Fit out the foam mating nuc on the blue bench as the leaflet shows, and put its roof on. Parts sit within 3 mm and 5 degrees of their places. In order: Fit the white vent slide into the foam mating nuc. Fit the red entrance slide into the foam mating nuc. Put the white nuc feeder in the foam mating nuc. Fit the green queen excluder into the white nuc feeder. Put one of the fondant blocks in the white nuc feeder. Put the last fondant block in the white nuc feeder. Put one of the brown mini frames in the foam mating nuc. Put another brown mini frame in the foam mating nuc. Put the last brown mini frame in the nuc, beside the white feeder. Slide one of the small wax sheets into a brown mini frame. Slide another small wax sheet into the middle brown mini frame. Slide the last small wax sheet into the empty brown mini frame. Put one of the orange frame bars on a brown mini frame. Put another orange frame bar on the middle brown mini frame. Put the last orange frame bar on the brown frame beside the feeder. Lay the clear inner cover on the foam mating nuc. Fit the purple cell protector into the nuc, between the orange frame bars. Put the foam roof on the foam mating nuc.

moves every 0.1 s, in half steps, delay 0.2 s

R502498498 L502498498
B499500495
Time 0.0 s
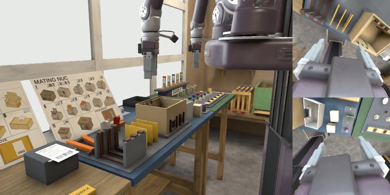C511 R569522578500600500521500598094e575407539 L503522463500600500521500598094e527405436

L500498498 B496498484
B492497468
R504498498 B489496453
B486495442
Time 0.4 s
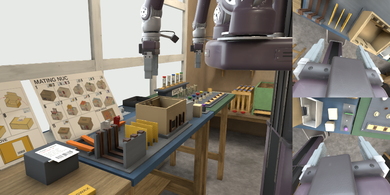C511 R575522579500600500524500597094e578407539 L504522466500600500524500597094e528405437

B484494435
B483494431
B484494432
B485495437
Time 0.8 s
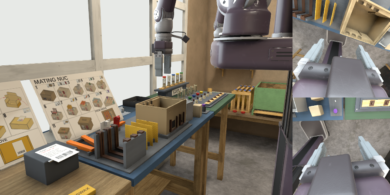C511 R612522579500600500544500590094e608407539 L520521483500600499543501590094e537405451

B487495446
L498500496 B490496459
B494498475
B498499490
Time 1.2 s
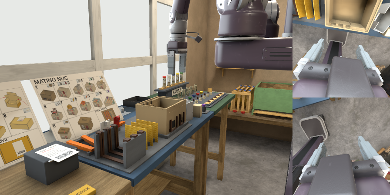C511 R640522573500600500558500582094e630407535 L534521494499600500557501582094e545405460

hold
hold
hold
hold
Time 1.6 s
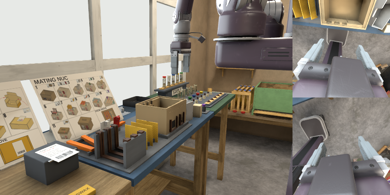C511 R643522573500600500559500581094e632407534 L536522495500600500559501581094e546405461

hold
hold
hold
L494500496500500500466
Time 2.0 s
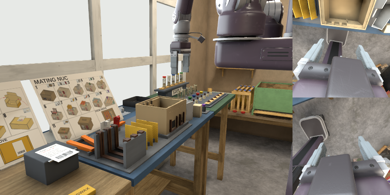C511 R643522573500600500559500581094e632407535 L536522495500600500559501581094e546405461

L476500492
L455500487502498500500
L429502481502498502500
L407504476502498502500
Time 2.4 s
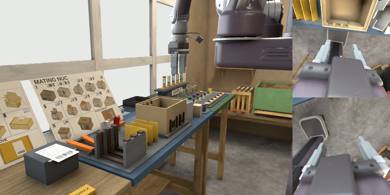C511 R643522573500600500559500581094e632407535 L532522494500600500559500581060e545405460

L398504473502496502500
L398504473
L400504473500498504500
L400504473502498504500
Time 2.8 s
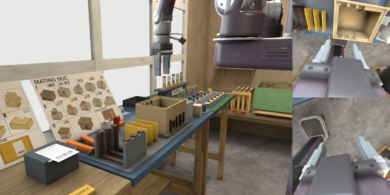C511 R643522573500600500559500581094e632407535 L513523490499600501557499582060e534407457

L400502473502496504500
L398502473502496504500
L398504473502498504500
L398504473502498504500
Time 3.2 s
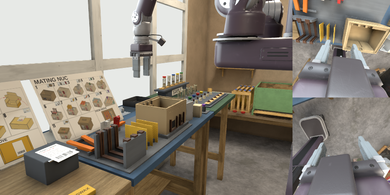C511 R643522573500600500559500581094e632407535 L491524484498600502555499583060e522411453

L400504473500496504500
L403504476500496504500
L417502479502498504500
L437502482
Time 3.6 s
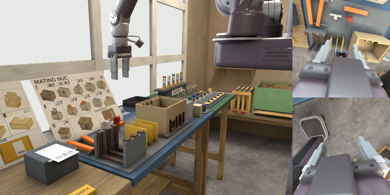C511 R643522573500600500559500581094e632407535 L469525479497600502553500585060e511417449

L467500488
L488498495
hold
hold
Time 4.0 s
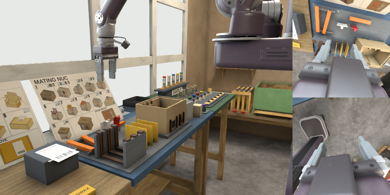C511 R643522573500600500559500581094e632407535 L458525476495600503553500585060e504423446

hold
hold
L500498496
hold
hold
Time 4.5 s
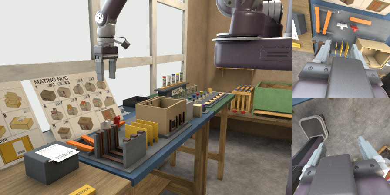C511 R643522573500600500559500581094e632407535 L458525476495600503553500585060e504423446

hold
R500502498 L500502496
R500510498e500514500 L500512496e500512500
R500524496e500526498 L500524498e500526500
R500536496e500538502 L500536498e500538502
R500546498e502544506 L500546498e498544502
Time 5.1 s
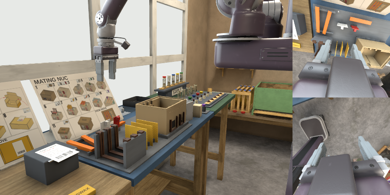C511 R643523573500600500559500581094e632408535 L458526476495600503553500585060e504424446

R500544498e502544504 L502546498e498544502
R502538498e500540502 L500538498e500540500
R502536496e500538500 L500536496e500538500
R500534496e500538500 L500534496e500536500
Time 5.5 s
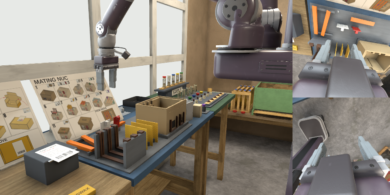C511 R643534573500600500559500581094e632419536 L458537476495600503553500585060e504435447

R500532498e498536500 L500532496e500536500
R500534498e500538500 L500536498e500538500
R500536496e500538500 L500538498e500538500
R500536496e500536500 L502536498e500536500
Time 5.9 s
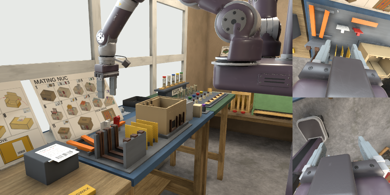C511 R643541573500600500559500581094e632425536 L458544476495600503553500585060e504441447

R500534498e500536500 L502534496e500536500
R500532498e500536500 L500532498e500536500
R500534498e500536500 L500534498e500536500
R500532496e500534500 L500532498e500536500
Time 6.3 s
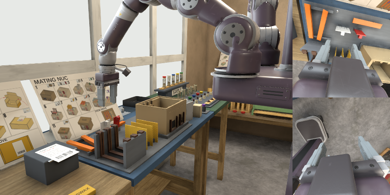C511 R643549573500600500559500581094e632433536 L458552476495600503553500585060e504449447

R500522498e498528494 L500524496e504530498
Re498516494 L500510496e506518498
Le504506500
R502498496
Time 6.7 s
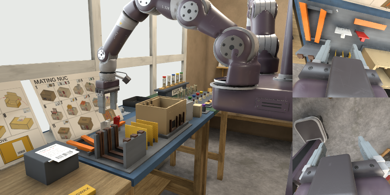C511 R643556573500600500559500581094e632441535 L458560476495600503553500585060e504457446

hold
hold
L502524502500498500474
L502546506
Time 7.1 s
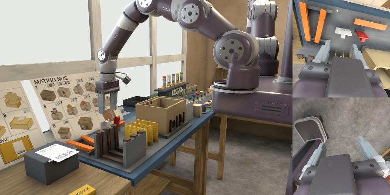C511 R643556573500600500559500581094e632441535 L458559476495600503553500585060e504457446

L502554506
L500550502
L498542500
L498532498
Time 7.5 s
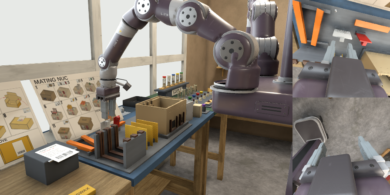C511 R643556573500600500559500581094e632441535 L458567477495600503552500585034e502462448

L500518498
hold
hold
L500498496500500500466
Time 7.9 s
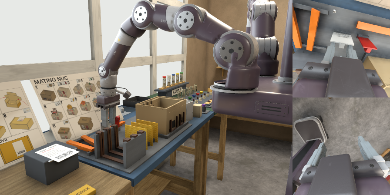C511 R643556573500600500559500581094e632441535 L458575478495600503552500585034e501468450

hold
hold
hold
hold
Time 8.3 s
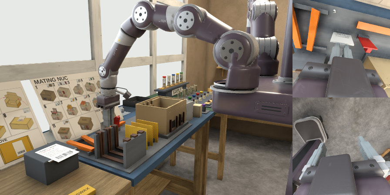C511 R643556573500600500559500581094e632441535 L458575478495600503552500585013e501468450

hold
L500478498
L502456498
L512444495
L527442490498500500500
L551446483496500500500
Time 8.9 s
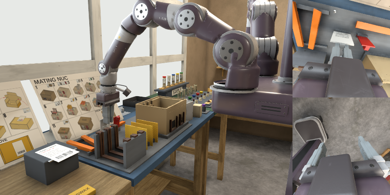C511 R643556573500600500559500581094e632441535 L458570478495600503552500585013e502464449

L574452477496500500500
L586450474496500500500
R500498498 L590448472494500500500
L592448476494500498500
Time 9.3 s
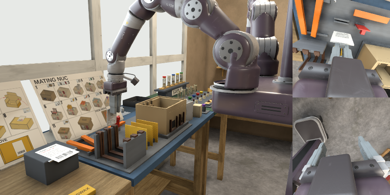C511 R643556573500600500559500581094e632441535 L468559475494600501552502585013e510451447

L591450482494500498500
L591448490494500498500
L592446498494500498500
L592446508494500498500
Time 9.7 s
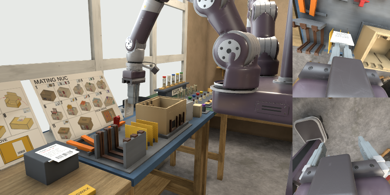C511 R643556573500600500559500581094e632441535 L490547470493600498552506585013e528434442

L589448516494500498500
L581452523494500498500
L570458527496500498500
L552468525498500498500
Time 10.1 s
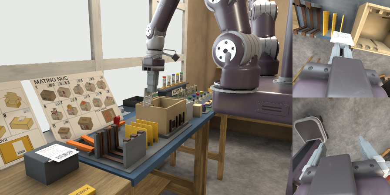C511 R643556573500600500559500581094e632441535 L509535473493600493552510585013e542427439

L543476523498500498500
L552480531496500500500
L567484541496500500500
L570510539496500500500
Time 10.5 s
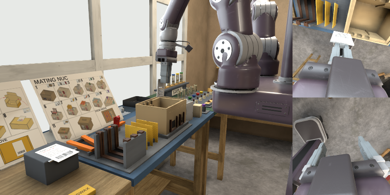C511 R643556573500600500559500581094e632441535 L519529478493599491552511585013e547425439

L558542532
L537574522
L519592511500500498500
L508588503
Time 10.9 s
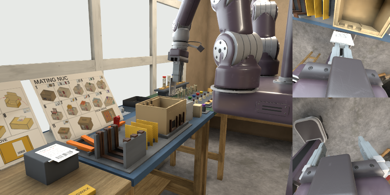C511 R643556573500600500559500581094e632441535 L532532487492599488552515584013e551428445

L502568498
L500538498
hold
hold
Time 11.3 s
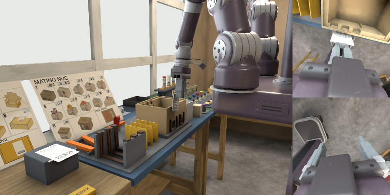C511 R643556573500600500559500581094e632441535 L535549488493599487552515584013e549436457

hold
L496506498
L492512497
L492514495
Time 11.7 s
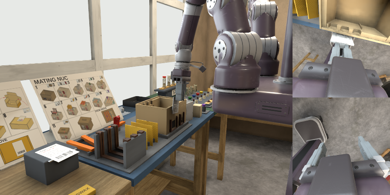C511 R643556573500600500559500581094e632441535 L535551488493599488552514584013e549437458

L492512495500500502500
L496508498
L498504498
L500506498
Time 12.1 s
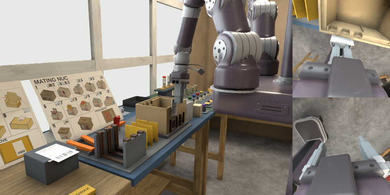C511 R643556573500600500559500581094e632441535 L533554488492599488552515584013e548439459

L500508498
L502508500
L502508500
L500508498506500496500
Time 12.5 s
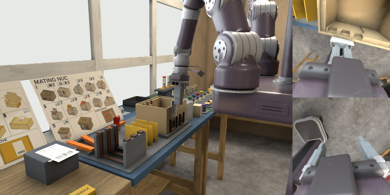C511 R643556573500600500559500581094e632441535 L533556488492599488552515584013e548440460

L496508494511500493500
Re500500498 L495510490515500491500e480492495
L493510488517500489500
L495506490512500493500
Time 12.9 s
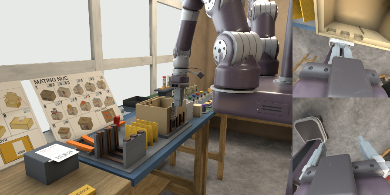C511 R643556573500600500559500581094e632441535 L533558488495599491552510585013e546441460

hold
hold
hold
L500514498
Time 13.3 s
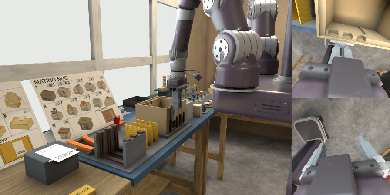C511 R643556573500600500559500581094e632441535 L532559487500600500552500585013e543439459

L500530498
L500538498
L500538498
L500528498
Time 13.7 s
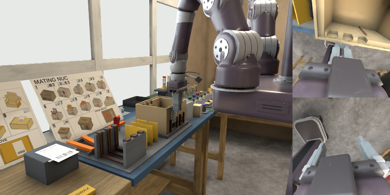C511 R643556573500600500559500581094e632441535 L532562487500600499552501585013e542442461

L500516496
hold
L500500498
hold
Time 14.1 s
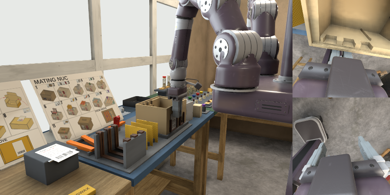C511 R643556573500600500559500581094e632441535 L532569487500600500552501585013e541447464

hold
L500500498500500500513
hold
hold
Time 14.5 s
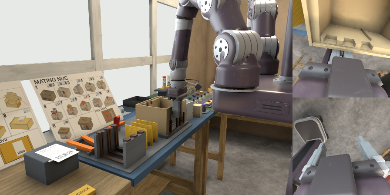C511 R643556573500600500559500581094e632441535 L532569487500600500552500585013e541447464

hold
L500486498
L500466498
L500442498
